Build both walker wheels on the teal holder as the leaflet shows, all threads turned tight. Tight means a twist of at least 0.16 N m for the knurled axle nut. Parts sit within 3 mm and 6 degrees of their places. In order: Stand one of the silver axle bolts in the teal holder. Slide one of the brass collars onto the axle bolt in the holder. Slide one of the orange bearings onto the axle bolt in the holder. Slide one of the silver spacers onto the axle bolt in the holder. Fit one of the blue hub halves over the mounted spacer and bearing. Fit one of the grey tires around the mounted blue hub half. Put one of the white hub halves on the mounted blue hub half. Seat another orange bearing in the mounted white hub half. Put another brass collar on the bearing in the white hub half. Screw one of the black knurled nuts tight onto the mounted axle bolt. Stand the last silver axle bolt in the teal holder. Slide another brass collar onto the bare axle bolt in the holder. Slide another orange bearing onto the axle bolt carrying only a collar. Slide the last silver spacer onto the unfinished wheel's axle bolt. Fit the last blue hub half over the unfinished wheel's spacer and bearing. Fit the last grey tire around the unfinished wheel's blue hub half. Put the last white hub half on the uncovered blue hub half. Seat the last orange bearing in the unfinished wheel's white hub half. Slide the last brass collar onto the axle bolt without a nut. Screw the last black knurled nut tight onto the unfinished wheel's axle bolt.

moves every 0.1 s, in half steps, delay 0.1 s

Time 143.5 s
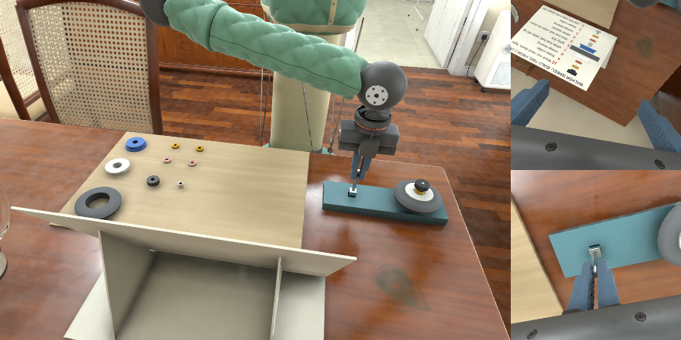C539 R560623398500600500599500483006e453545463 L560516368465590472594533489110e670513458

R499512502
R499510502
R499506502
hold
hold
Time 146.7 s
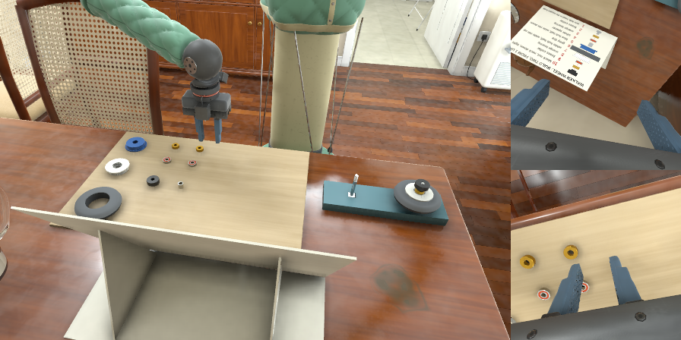C539 R470631443500600500599500483034e378540524 L560516368466590472594533489110e670513458

R479514512
hold
R501496502
hold
hold
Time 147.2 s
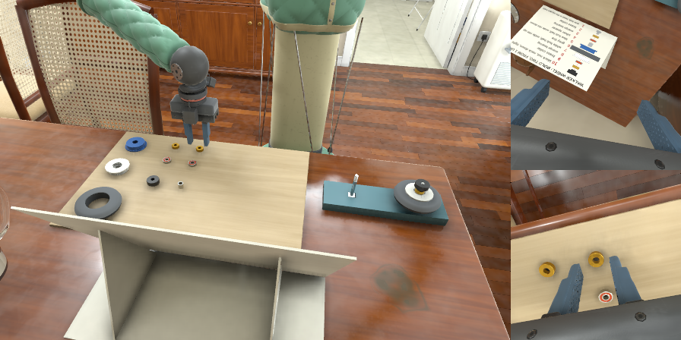C539 R465634445500600500599500483034e376540527 L560517368465590472594533489110e670513458

hold
R504496501
R505496503
R505496503
hold
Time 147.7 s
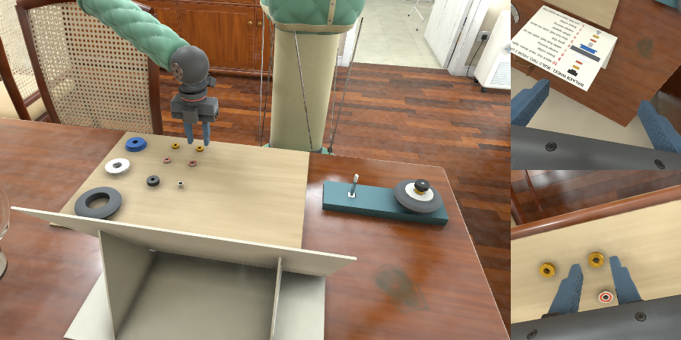C539 R466634445500600500599500483034e377540527 L560516368465590472594533489110e670513458

hold
hold
R501506502
R501516502
R502518501
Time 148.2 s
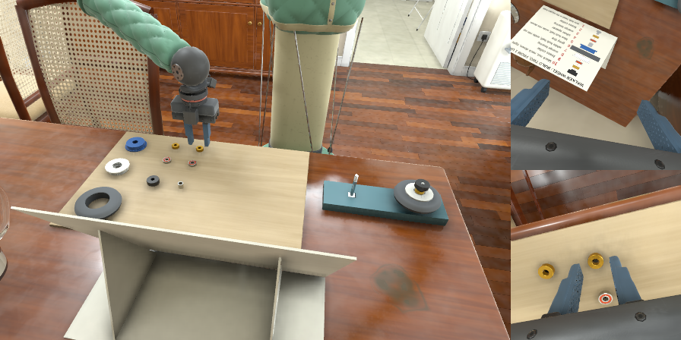C539 R466636445500600500599500483034e377541527 L560516368465590472594533489110e670513458

R502518501
R502512501
R502506501
hold
R501498502
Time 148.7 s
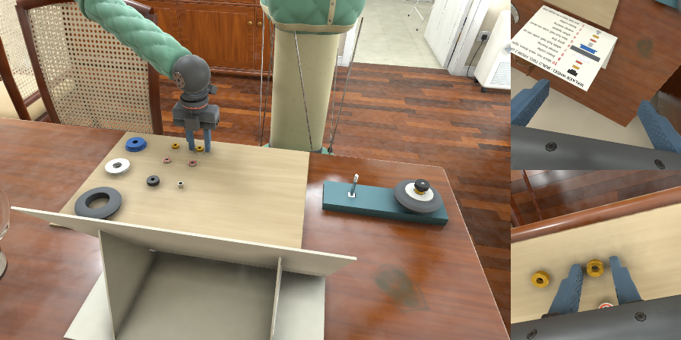C539 R466639445500600500599500483034e377543526 L560516368465590472594533489110e670513458

R501498502500500500479
hold
hold
R502496501
R504492501
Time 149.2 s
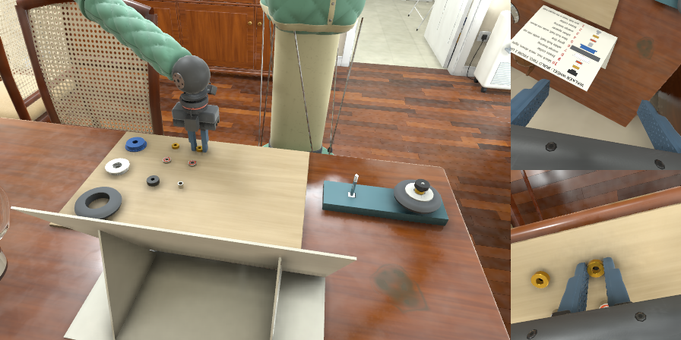C539 R466639445500600500599500483020e377543526 L560516368465590472594533489110e670513458

R512476497
R524458491
R548448478
R570450467
R583456462e553498418
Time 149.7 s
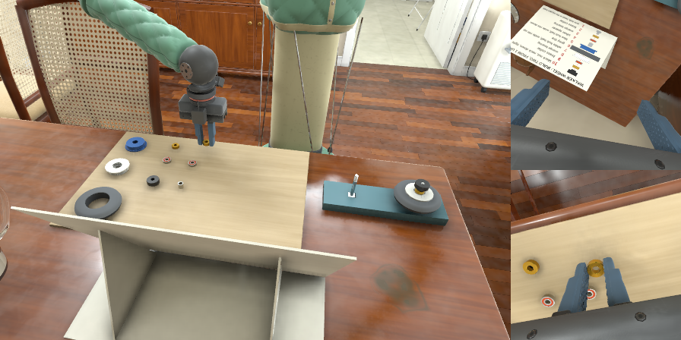C539 R475630440500600500599500483020e382541518 L560516368466590472594533489110e670513458

R588460460e557496417
R590464459e562500418
R590468459e568504418
R590472457
R590474459
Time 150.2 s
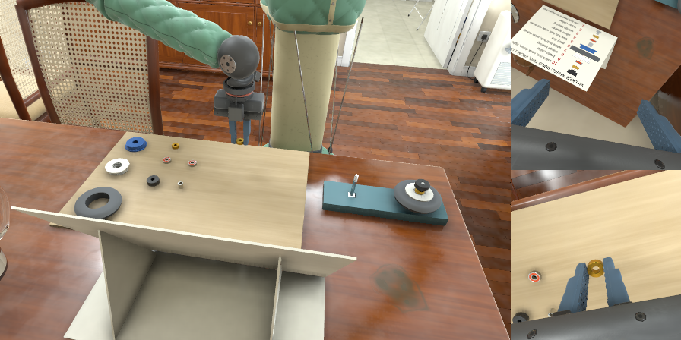C539 R499621428500600501599500483020e397540498 L560516368465590472594533489110e670513458

R590476459
R592476459
R594478458
R594480458
R592480457e590500437
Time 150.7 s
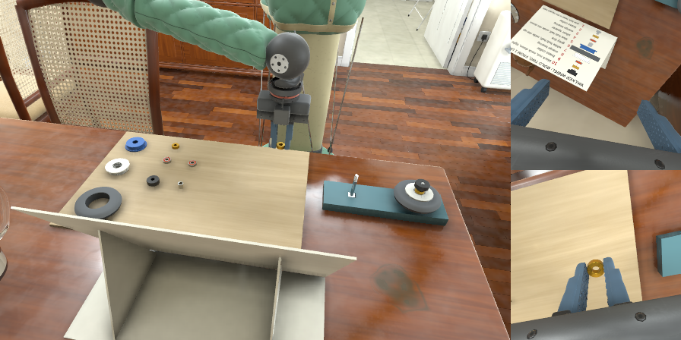C539 R524616416500600501599500483020e417541481 L560517368465590472594533489110e670513458

R588480458
R590482457
R592486459
R590488459
R586490460
